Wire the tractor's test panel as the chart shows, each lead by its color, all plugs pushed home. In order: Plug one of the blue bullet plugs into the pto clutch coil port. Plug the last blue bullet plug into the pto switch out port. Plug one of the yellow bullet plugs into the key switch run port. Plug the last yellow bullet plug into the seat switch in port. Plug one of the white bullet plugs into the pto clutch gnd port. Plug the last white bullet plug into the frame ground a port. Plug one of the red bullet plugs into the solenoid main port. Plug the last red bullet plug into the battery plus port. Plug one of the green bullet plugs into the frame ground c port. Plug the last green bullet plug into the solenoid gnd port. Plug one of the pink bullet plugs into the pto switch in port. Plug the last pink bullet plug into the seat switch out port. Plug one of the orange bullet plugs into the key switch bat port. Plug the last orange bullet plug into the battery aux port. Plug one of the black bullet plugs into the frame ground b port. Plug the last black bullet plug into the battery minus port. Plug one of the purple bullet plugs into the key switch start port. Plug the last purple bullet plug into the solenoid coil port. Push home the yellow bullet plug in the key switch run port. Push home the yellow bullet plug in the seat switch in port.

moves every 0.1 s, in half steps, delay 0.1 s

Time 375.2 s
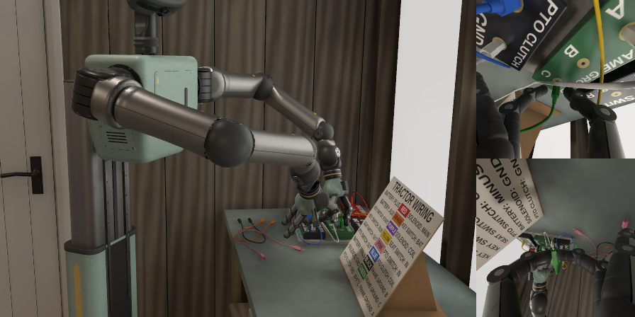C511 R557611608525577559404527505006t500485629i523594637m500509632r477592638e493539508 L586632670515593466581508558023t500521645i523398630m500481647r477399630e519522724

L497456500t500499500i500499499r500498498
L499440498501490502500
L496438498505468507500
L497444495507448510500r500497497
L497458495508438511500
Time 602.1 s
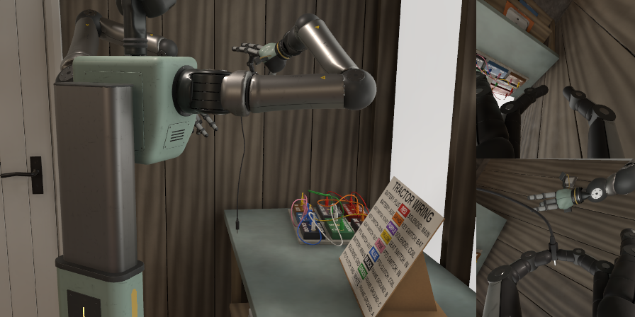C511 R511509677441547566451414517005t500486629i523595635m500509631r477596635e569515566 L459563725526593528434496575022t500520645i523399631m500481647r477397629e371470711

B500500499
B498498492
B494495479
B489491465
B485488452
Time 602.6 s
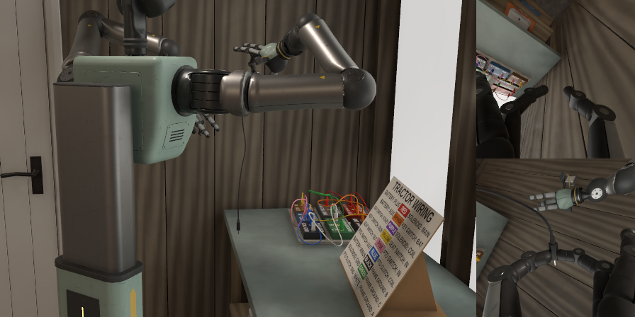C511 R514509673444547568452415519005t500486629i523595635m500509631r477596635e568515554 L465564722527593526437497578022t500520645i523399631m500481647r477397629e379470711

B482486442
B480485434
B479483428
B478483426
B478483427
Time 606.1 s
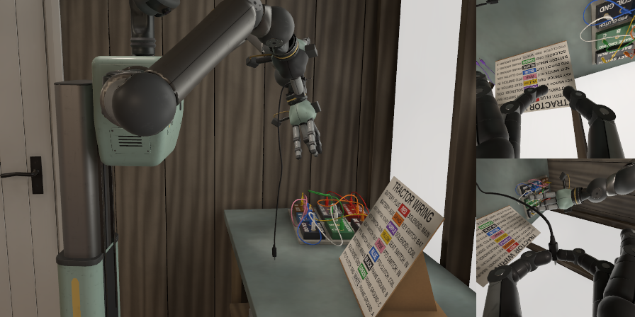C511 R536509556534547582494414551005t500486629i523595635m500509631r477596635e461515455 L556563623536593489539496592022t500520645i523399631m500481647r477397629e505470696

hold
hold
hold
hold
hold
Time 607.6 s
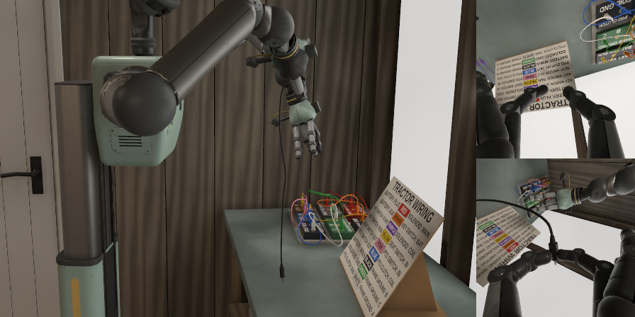C511 R536509556534547582494414551005t500486629i523595635m500509631r477596635e461515455 L556563623536593489539496592022t500520645i523399631m500481647r477397629e505470696

hold
hold
hold
hold
hold
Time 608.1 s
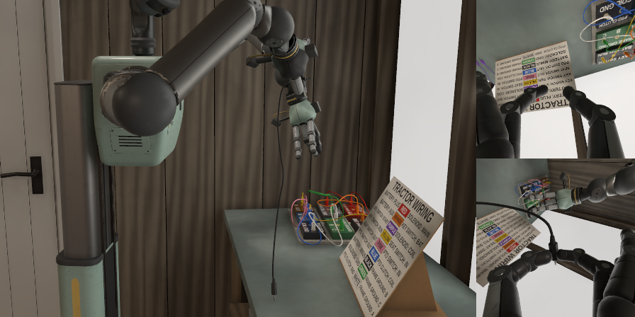C511 R536509556534547582494414551005t500486629i523595635m500509631r477596635e461515455 L556563623536593489539496592022t500520645i523399631m500481647r477397629e505470696

hold
hold
hold
hold
hold
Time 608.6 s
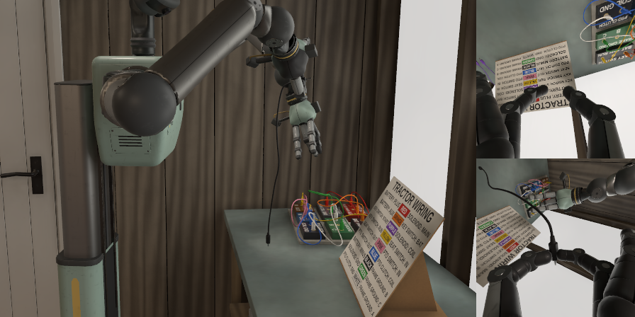C511 R536509556534547582494414551005t500486629i523595635m500509631r477596635e461515455 L556563623536593489539496592022t500520645i523399631m500481647r477397629e505470696

hold
hold
hold
hold
hold
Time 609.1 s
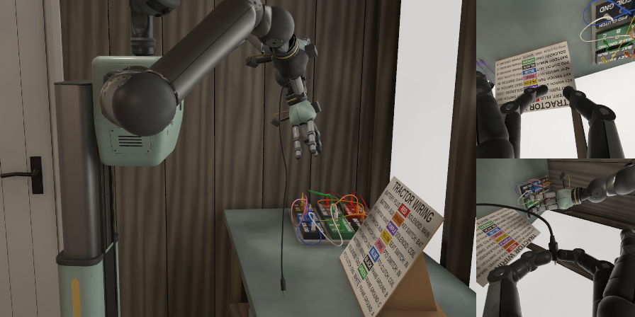C511 R536509556534547582494414551005t500486629i523595635m500509631r477596635e461515455 L556563623536593489539496592022t500520645i523399631m500481647r477397629e505470696

hold
hold
hold
hold
hold
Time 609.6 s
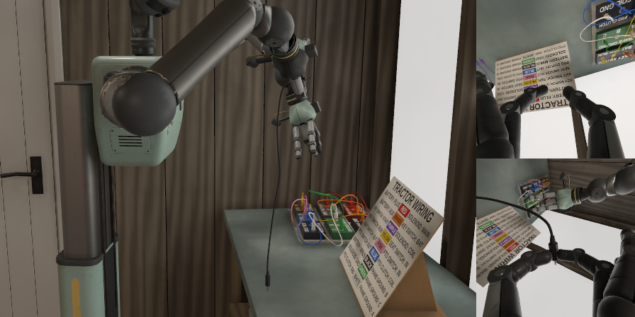C511 R536509556534547582494414551005t500486629i523595635m500509631r477596635e461515455 L556563623536593489539496592022t500520645i523399631m500481647r477397629e505470696

hold
hold
hold
hold
hold
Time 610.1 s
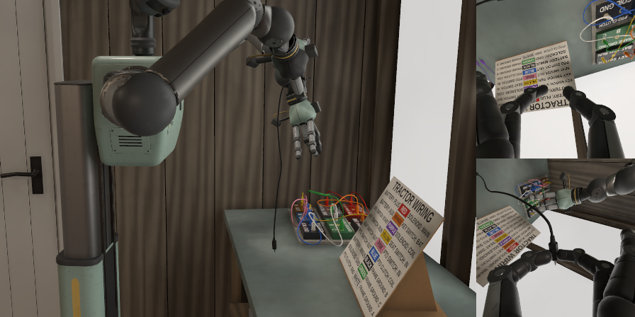C511 R536509556534547582494414551005t500486629i523595635m500509631r477596635e461515455 L556563623536593489539496592022t500520645i523399631m500481647r477397629e505470696

hold
hold
hold
hold
hold
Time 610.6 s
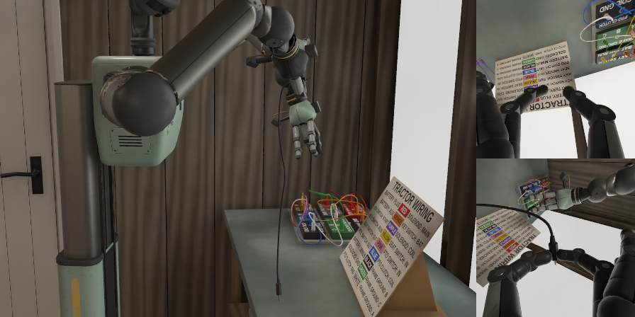C511 R536509556534547582494414551005t500486629i523595635m500509631r477596635e461515455 L556563623536593489539496592022t500520645i523399631m500481647r477397629e505470696

hold
hold
hold
hold
hold
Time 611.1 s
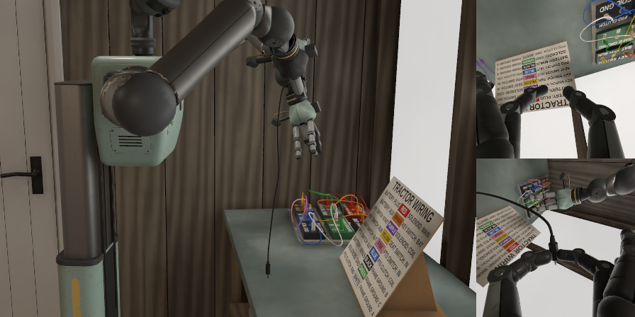C511 R536509556534547582494414551005t500486629i523595635m500509631r477596635e461515455 L556563623536593489539496592022t500520645i523399631m500481647r477397629e505470696

hold
hold
hold
hold
hold
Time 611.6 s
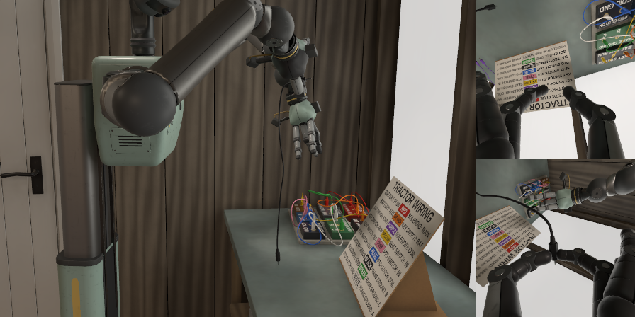C511 R536509556534547582494414551005t500486629i523595635m500509631r477596635e461515455 L556563623536593489539496592022t500520645i523399631m500481647r477397629e505470696

hold
hold
hold
hold
hold
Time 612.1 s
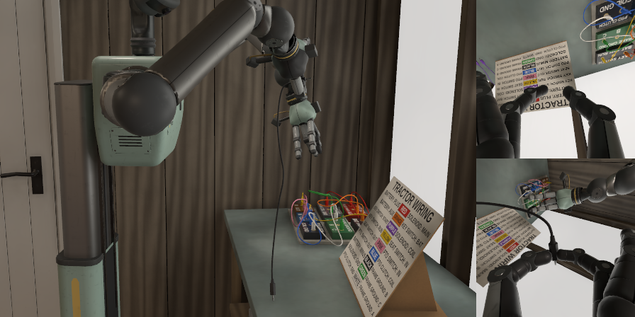C511 R536509556534547582494414551005t500486629i523595635m500509631r477596635e461515455 L556563623536593489539496592022t500520645i523399631m500481647r477397629e505470696

hold
hold
hold
hold
hold
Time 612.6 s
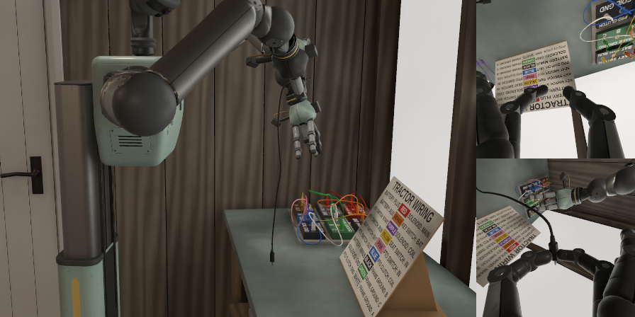C511 R536509556534547582494414551005t500486629i523595635m500509631r477596635e461515455 L556563623536593489539496592022t500520645i523399631m500481647r477397629e505470696

hold
hold
hold
hold
hold
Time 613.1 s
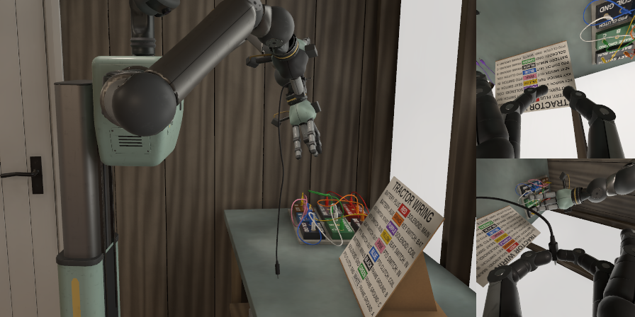C511 R536509556534547582494414551005t500486629i523595635m500509631r477596635e461515455 L556563623536593489539496592022t500520645i523399631m500481647r477397629e505470696

hold
hold
hold
hold
hold
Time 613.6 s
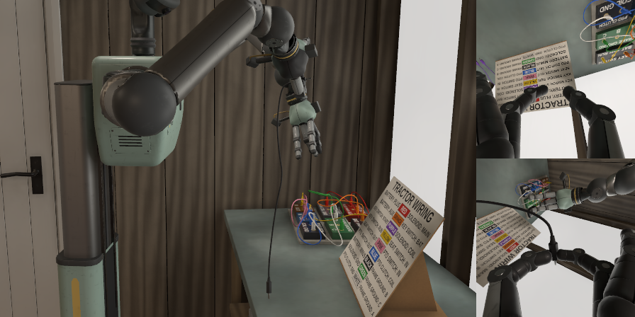C511 R536509556534547582494414551005t500486629i523595635m500509631r477596635e461515455 L556563623536593489539496592022t500520645i523399631m500481647r477397629e505470696

hold
hold
hold
hold
hold
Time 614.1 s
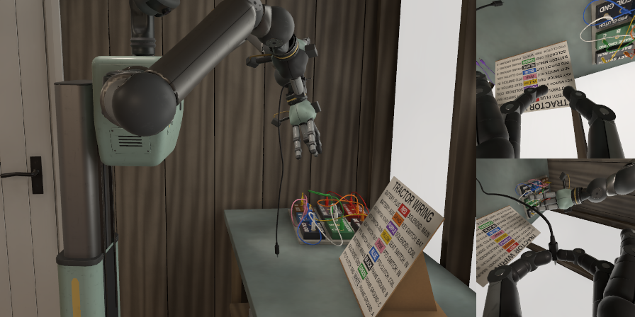C511 R536509556534547582494414551005t500486629i523595635m500509631r477596635e461515455 L556563623536593489539496592022t500520645i523399631m500481647r477397629e505470696

hold
hold
hold
hold
hold
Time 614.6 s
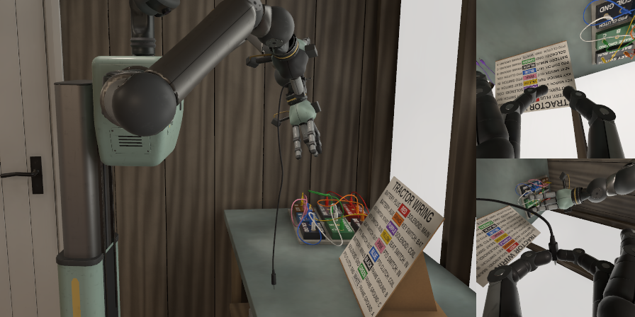C511 R536509556534547582494414551005t500486629i523595635m500509631r477596635e461515455 L556563623536593489539496592022t500520645i523399631m500481647r477397629e505470696

hold
hold
hold
hold
hold
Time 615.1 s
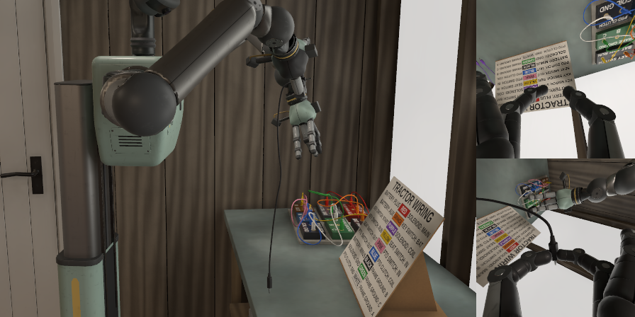C511 R536509556534547582494414551005t500486629i523595635m500509631r477596635e461515455 L556563623536593489539496592022t500520645i523399631m500481647r477397629e505470696

hold
hold
hold
hold
hold
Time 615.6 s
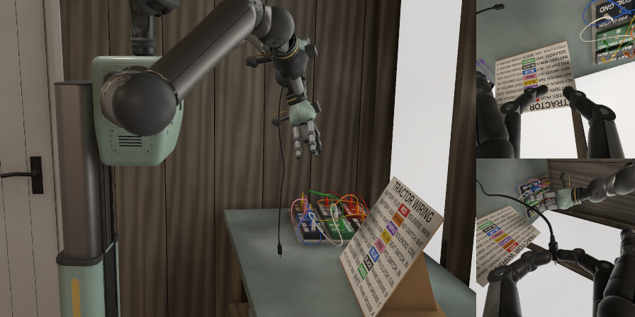C511 R536509556534547582494414551005t500486629i523595635m500509631r477596635e461515455 L556563623536593489539496592022t500520645i523399631m500481647r477397629e505470696

hold
hold
hold
hold
hold
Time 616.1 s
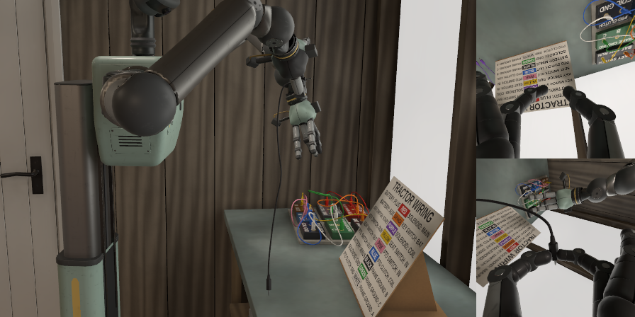C511 R536509556534547582494414551005t500486629i523595635m500509631r477596635e461515455 L556563623536593489539496592022t500520645i523399631m500481647r477397629e505470696

hold
hold
hold
hold
hold
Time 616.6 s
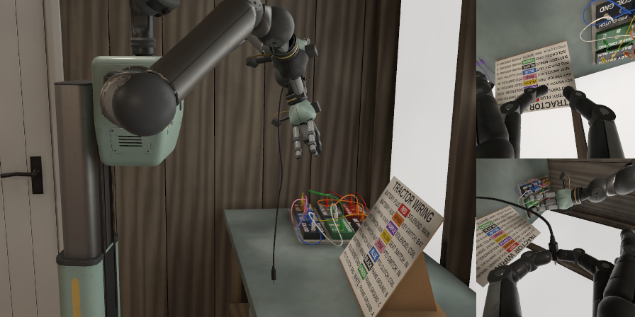C511 R536509556534547582494414551005t500486629i523595635m500509631r477596635e461515455 L556563623536593489539496592022t500520645i523399631m500481647r477397629e505470696

hold
hold
hold
hold
hold
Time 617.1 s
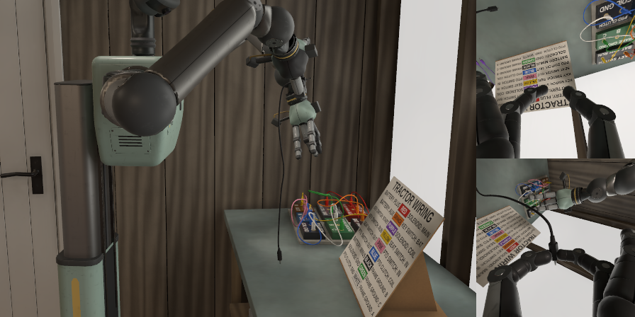C511 R536509556534547582494414551005t500486629i523595635m500509631r477596635e461515455 L556563623536593489539496592022t500520645i523399631m500481647r477397629e505470696

hold
hold
hold
hold
hold
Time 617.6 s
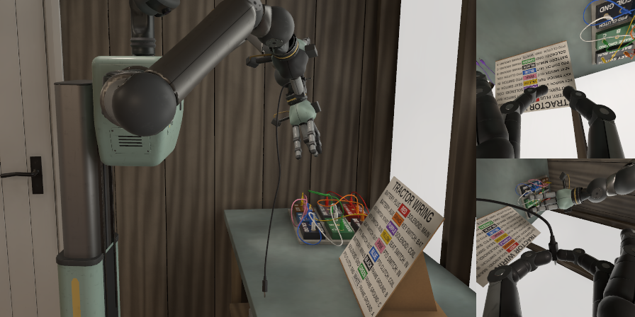C511 R536509556534547582494414551005t500486629i523595635m500509631r477596635e461515455 L556563623536593489539496592022t500520645i523399631m500481647r477397629e505470696

hold
hold
hold
hold
hold
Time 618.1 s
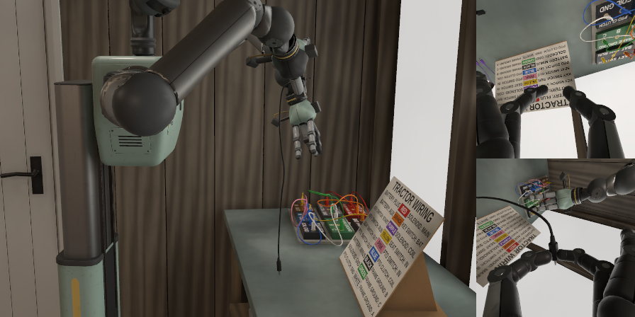C511 R536509556534547582494414551005t500486629i523595635m500509631r477596635e461515455 L556563623536593489539496592022t500520645i523399631m500481647r477397629e505470696

hold
hold
hold
hold
hold
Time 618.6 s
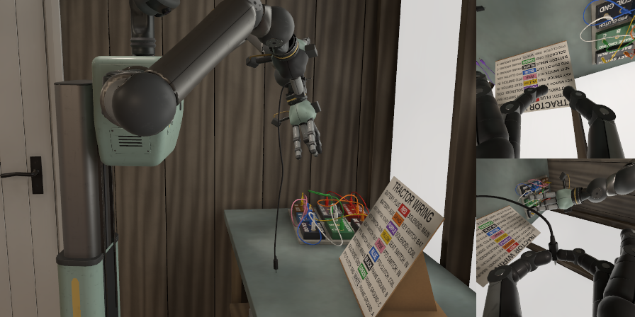C511 R536509556534547582494414551005t500486629i523595635m500509631r477596635e461515455 L556563623536593489539496592022t500520645i523399631m500481647r477397629e505470696

hold
hold
hold
hold
hold
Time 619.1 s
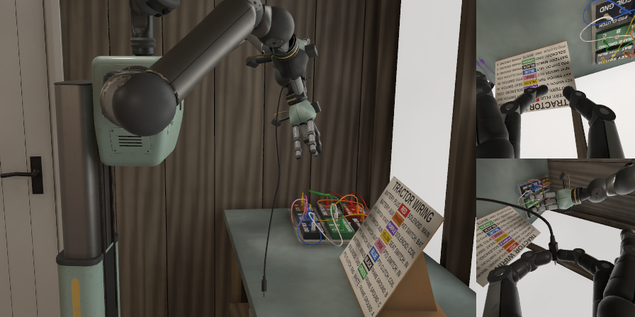C511 R536509556534547582494414551005t500486629i523595635m500509631r477596635e461515455 L556563623536593489539496592022t500520645i523399631m500481647r477397629e505470696

hold
hold
hold
hold
hold
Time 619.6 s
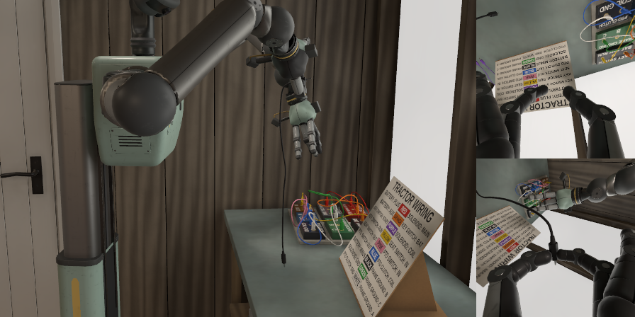C511 R536509556534547582494414551005t500486629i523595635m500509631r477596635e461515455 L556563623536593489539496592022t500520645i523399631m500481647r477397629e505470696

hold
hold
hold
B500500502
B500498509
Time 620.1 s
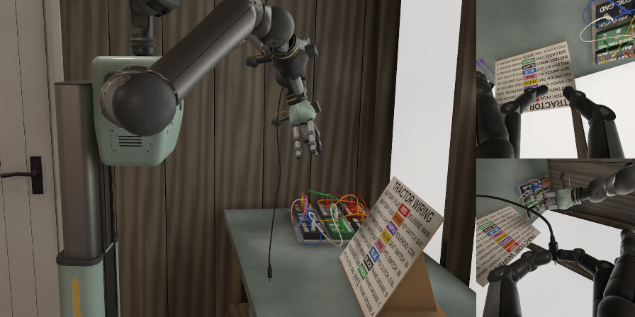C511 R536509556534547582494414551005t500486629i523595635m500509631r477596635e462515455 L556563624536593489538496592022t500520645i523399631m500481647r477397629e504470696

B501495521
B501492534
B501489545
B502487555
B502485563
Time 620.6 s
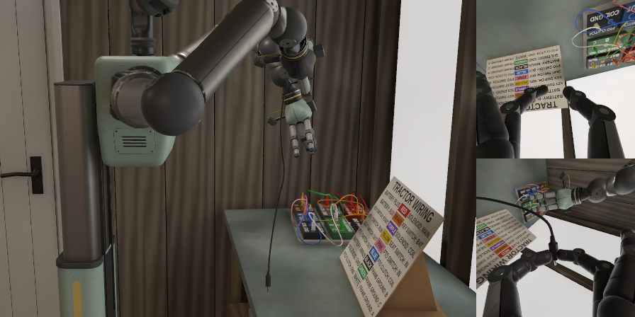C511 R540509566524547585488414550005t500486629i523595635m500509631r477596635e482515457 L552563635537593493528496596022t500520645i523399631m500481647r477397629e491470702

B502484570
B503483574
B503483576
B503483577
B503483574
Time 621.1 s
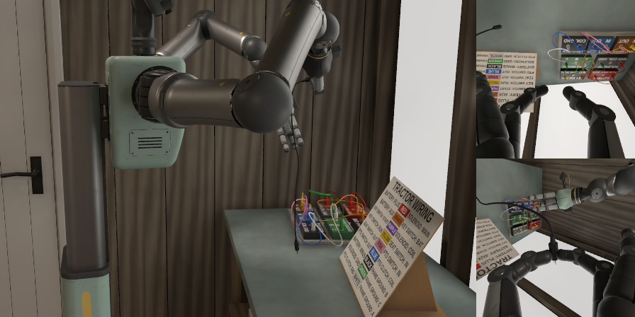C511 R546509589500547588475414545005t500486629i523595635m500509631r477596635e520515469 L539563659538593503501496600022t500520645i523399631m500481647r477397629e461470707

B503483571
B502485563
B502488555
B502490545
B501492534
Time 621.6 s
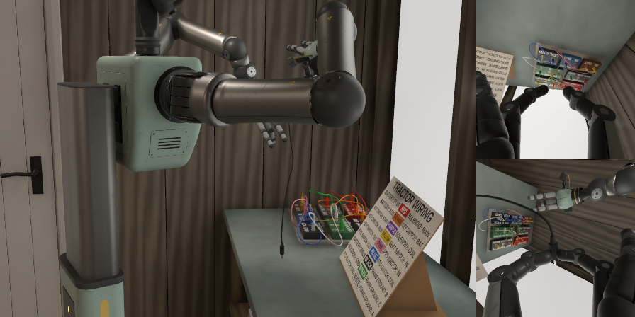C511 R547509611479547586465414538005t500486629i523595635m500509631r477596635e548515487 L523563677536593512477496597022t500520645i523399631m500481647r477397629e437470706

B500495522
B500498510
hold
hold
hold
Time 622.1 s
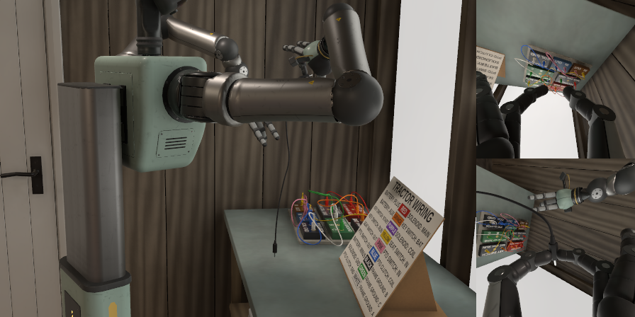C511 R546509616474547585463414536005t500486629i523595635m500509631r477596635e552515491 L518563680535593514471496596022t500520645i523399631m500481647r477397629e433470705

hold
hold
hold
hold
hold
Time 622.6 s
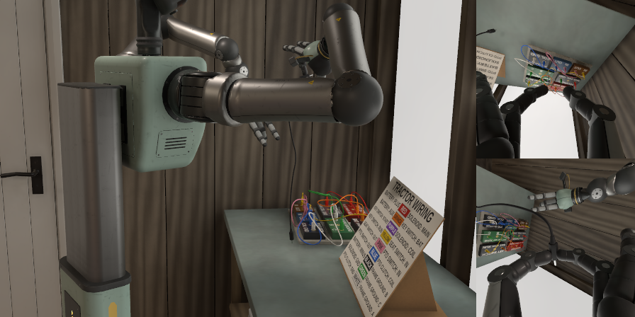C511 R546509616474547585463414536005t500486629i523595635m500509631r477596635e552515491 L518563681535593514471496596022t500520645i523399631m500481647r477397629e433470705

hold
hold
hold
hold
R501498473499502498500
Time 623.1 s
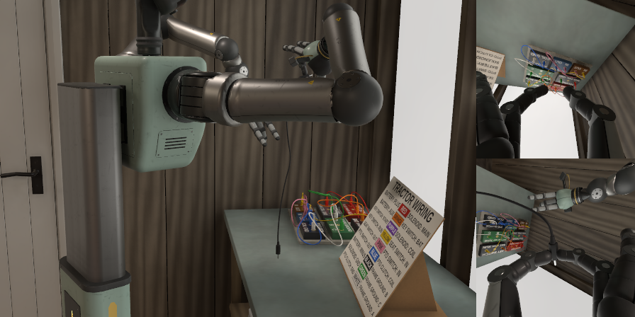C511 R546509616474547585463414536005t500486629i523595635m500509631r477596635e552515491 L518563681535593514471496596022t500520645i523399631m500481647r477397629e433470705

R506498445498506497500
R511496417499510498500
R514498398498514501500
R516506389499516506500
R514516398497516509500
